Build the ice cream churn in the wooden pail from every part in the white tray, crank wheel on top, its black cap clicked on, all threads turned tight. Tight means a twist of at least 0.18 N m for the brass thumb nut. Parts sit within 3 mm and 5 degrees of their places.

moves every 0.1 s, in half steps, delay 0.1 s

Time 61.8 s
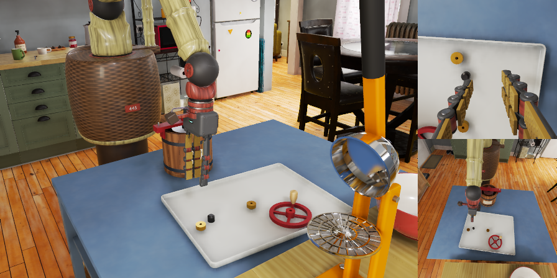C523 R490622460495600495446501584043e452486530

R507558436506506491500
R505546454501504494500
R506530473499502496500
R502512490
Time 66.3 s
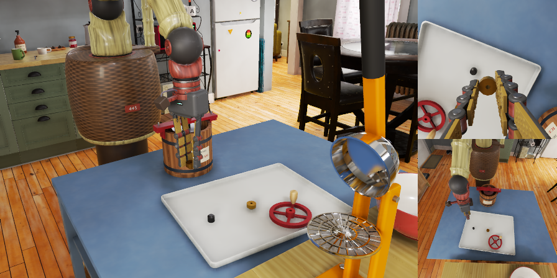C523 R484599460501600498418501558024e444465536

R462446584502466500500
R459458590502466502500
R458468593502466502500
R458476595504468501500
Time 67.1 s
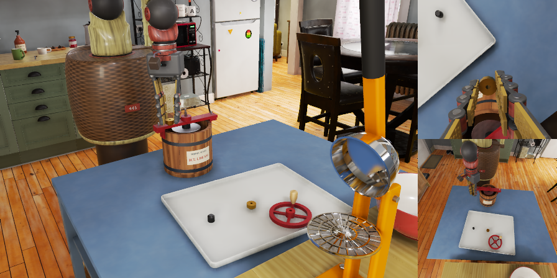C523 R467587500501600499401501511024e434436558

R456494595502468500500
R458494591502472502500
R462492582502480500500
R470490563502490500500
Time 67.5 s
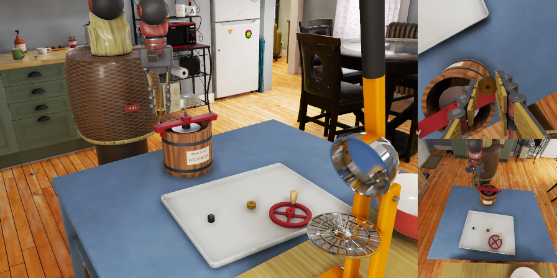C523 R458586520501600499400500491024e430428568

R479492543502496500500
R490494520
hold
R498496500500500500500
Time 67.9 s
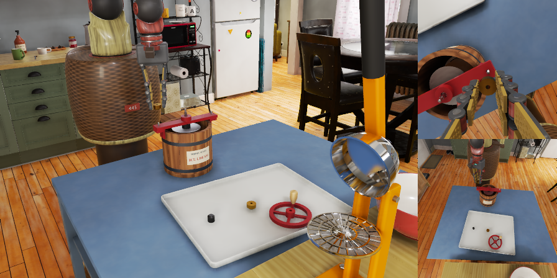C523 R456586525500600500401500489024e429426571

hold
R496498501
R496512499
R496526497
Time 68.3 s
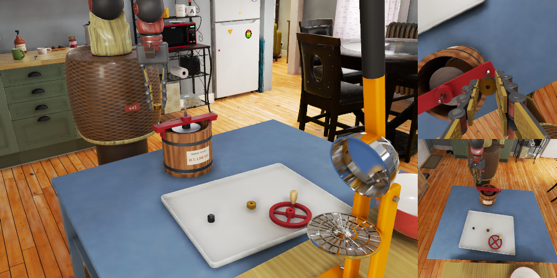C523 R456587525500600500401500489024e429427570

R496532497
R496530497498500500500
R498526502
R497522504
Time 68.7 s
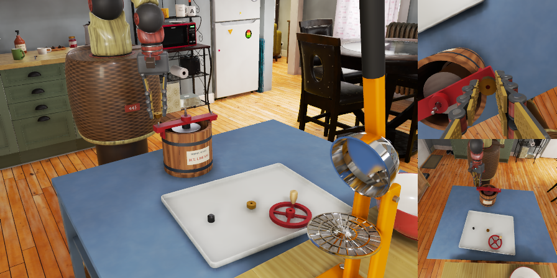C523 R456594524500600499401500489024e432432566

R497516504
R498514502
R498512502
R496512501
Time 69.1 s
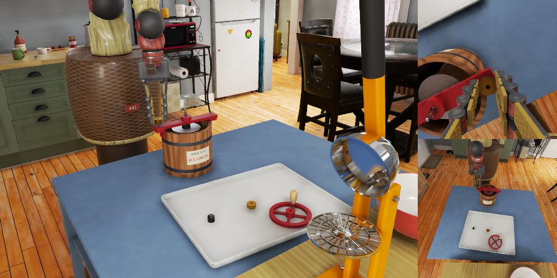C523 R456598525500600499401500489024e433434563

hold
hold
R498502500500524500500
R498502500500552500500
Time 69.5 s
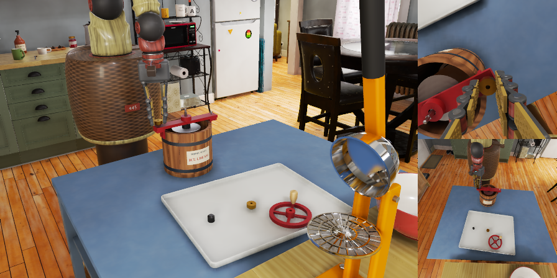C523 R456599525500600499400500496024e434435563

R498502500500578500500
R498502500500596498500
R498502502500604498500
R498502502500608500500
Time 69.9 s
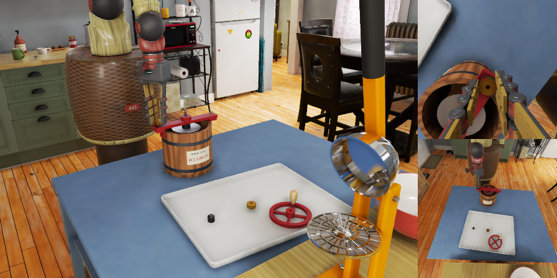C523 R456599524500600499419500558024e433435563

R498502502500608500500
R498502502500606500500
R498502502500606500500
R498502502500608498500
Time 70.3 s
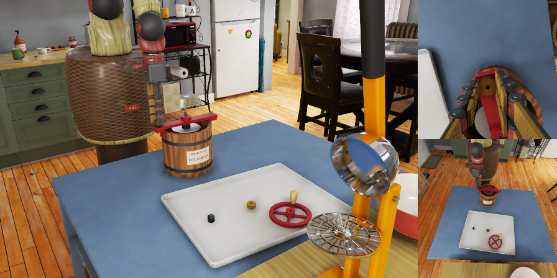C523 R456599524499600499484500599024e434435563

R498502502500608498500
R497502504500608500500
R497502504500608500500
R499502504500608500500
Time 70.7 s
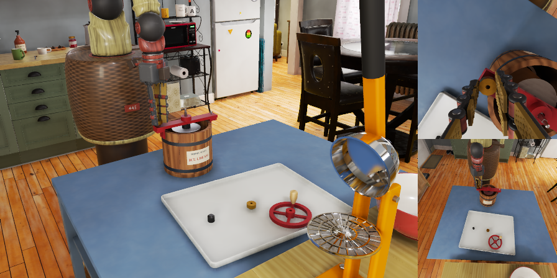C523 R456599524500600500560500580024e433435563

R499502504500606500500
R500502502500606498500
R500502502500608500500
R500502502500608500500
